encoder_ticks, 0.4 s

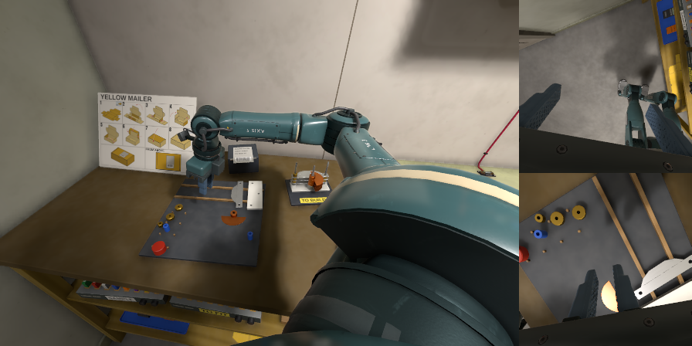R joints 79 60 -79 100 -99 82 19, 503 -295 112, 19 7 -98, 36 -93 0, 21. L joints -14 126 26 89 125 -98 14, 402 420 359, 0 0 -100, 0 -100 0, 110. Torso joints 378. Base. Head -48 37. Camera 87 -65 500, 53 -59 -60, -74 -67 0
2945,2725,1154,3187,920,2980,2266,21,1893,3480,2342,3058,3469,930,2206,110,378,0,0,2048,1502,2468

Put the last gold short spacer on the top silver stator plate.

2952,2539,1120,3046,936,2948,2045,20,1893,3480,2342,3056,3469,929,2205,110,377,0,0,2048,1502,2468
